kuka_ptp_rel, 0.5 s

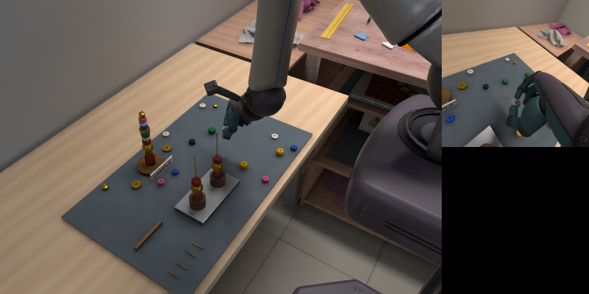R joints -4 56 0 120 38 -38 28, 506 -27 871, 28 19 -94, 55 -83 0, 7, tips 18 31 107, 18 61 108, 6 44 66, -10 41 59, -22 40 53. Torso joints 801. Base. Camera 60 566 1512, 45 -58 -68, -79 -61 -1

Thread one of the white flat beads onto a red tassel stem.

PTP_REL {A1 -12.05, A2 -12.96, A3 0.76, A4 7.68, A5 19.48, A6 1.87, A7 -8.80}
GRIP(0.0)
SET_thumb({thumb_x 0.3, thumb_y 2.8, thumb_z -1.0})
SET_index({index_x 0.1, index_y -1.6, index_z -1.0})
SET_middle({middle_x 0.0, middle_y 0.4, middle_z -2.6})
SET_ring({ring_x 0.2, ring_y 1.3, ring_z -3.0})
SET_little({little_x -0.6, little_y 1.7, little_z -2.4})
